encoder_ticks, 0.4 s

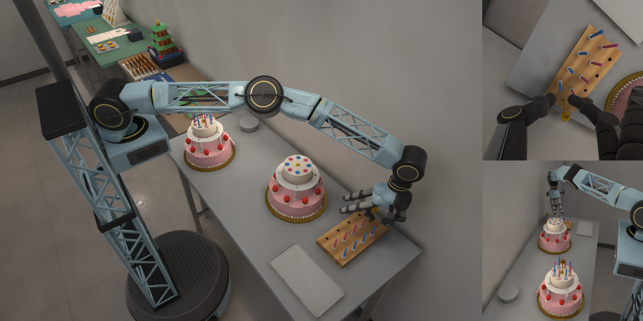R joints 33 84 -45 37 -132 -75 -5, 700 -644 142, -5 7 -100, -57 82 9, 21, tips 0 -25 176, 30 122 160, 0 20 178, -30 122 160. Torso joints 766. Camera 21 -992 1075, 32 65 -69, 86 -50 -8
2423,3003,1539,2469,543,1194,1995,21,0,-25,176,30,122,160,0,20,178,-30,122,160,766

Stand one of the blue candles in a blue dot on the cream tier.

2435,3040,1539,2435,551,1204,2005,10,0,-21,175,30,122,159,0,15,177,-30,122,158,766
